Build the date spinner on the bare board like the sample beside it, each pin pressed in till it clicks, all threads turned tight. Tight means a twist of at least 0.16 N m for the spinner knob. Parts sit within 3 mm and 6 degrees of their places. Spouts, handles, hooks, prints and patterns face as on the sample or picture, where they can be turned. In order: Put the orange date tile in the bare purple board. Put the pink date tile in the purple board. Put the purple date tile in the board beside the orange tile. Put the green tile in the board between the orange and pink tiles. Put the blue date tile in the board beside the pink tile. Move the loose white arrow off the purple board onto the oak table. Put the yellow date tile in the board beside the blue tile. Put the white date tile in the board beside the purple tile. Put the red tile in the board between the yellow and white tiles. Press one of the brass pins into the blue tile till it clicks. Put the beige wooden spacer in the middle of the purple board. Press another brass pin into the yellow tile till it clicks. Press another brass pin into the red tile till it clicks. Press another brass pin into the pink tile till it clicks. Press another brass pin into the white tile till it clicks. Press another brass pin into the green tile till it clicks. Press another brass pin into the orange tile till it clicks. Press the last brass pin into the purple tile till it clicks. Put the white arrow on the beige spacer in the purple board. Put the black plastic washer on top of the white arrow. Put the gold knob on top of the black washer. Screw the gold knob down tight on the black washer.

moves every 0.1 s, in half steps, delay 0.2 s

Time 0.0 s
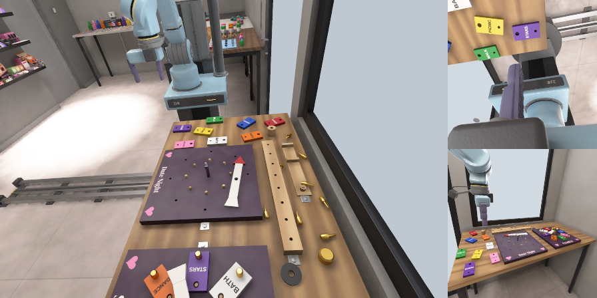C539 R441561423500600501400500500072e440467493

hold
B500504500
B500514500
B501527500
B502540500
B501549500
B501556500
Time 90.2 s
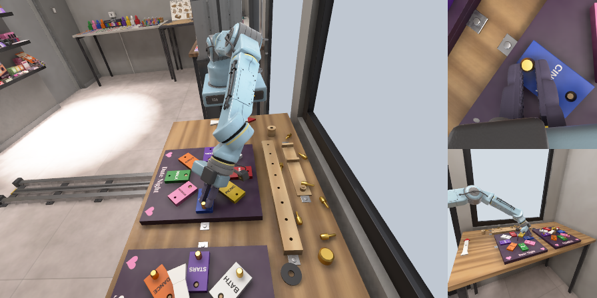C539 R476615332458578455429502570012e511541428

R499502498503500498508
hold
R498500501
hold
hold
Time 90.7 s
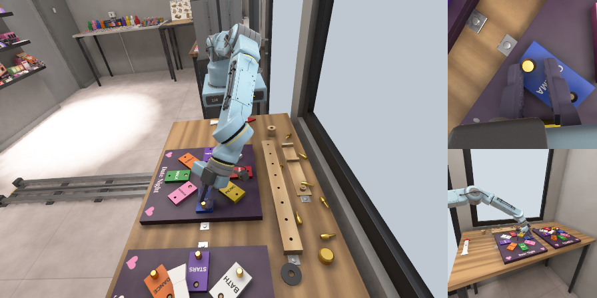C539 R476615332458579456429501570020e511541428

hold
R502484499
R506470503
R524466526504502495500
R542472554508506491500
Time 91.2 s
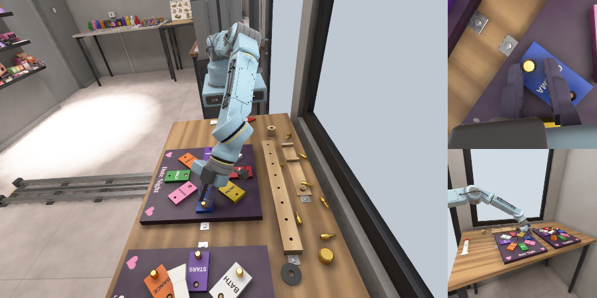C539 R477612332458580456429501570020e511539428

R558484578512508489500
R566496592514508485521
R570504598516508484500
R570504598516508484500
R572504599518508483500
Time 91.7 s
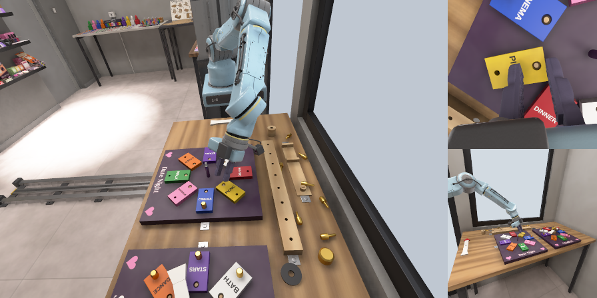C539 R490608350465587466433502574027e519524436

R571502600516510484500
R571504600515510482500
R572504602515508482500
R571504600515508482500
R573504601515508482500
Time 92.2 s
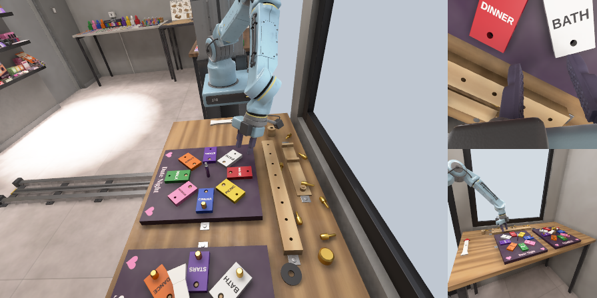C539 R512609380479596483440501580041e527506450

R571502597515508482500
R570502596515510482500
R567506591513508483500
R560512581512506484500
R540518555507504489500
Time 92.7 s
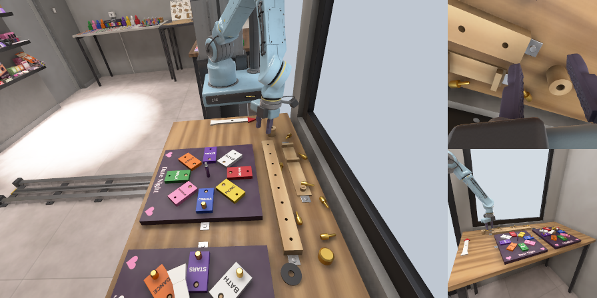C539 R531610406494600496447500585041e530496460

R520520528506504494500
R509514511
hold
hold
hold
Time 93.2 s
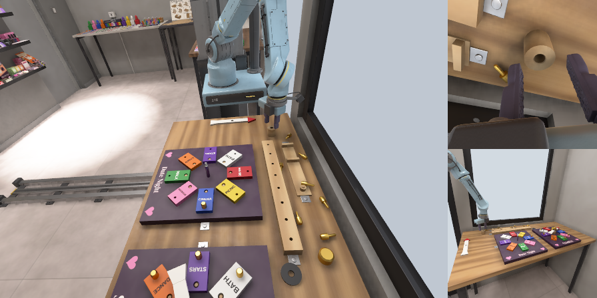C539 R537613414499600501449499586041e530495461

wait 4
R502500499
hold
hold
hold
R497508499
R497516499
R500526500
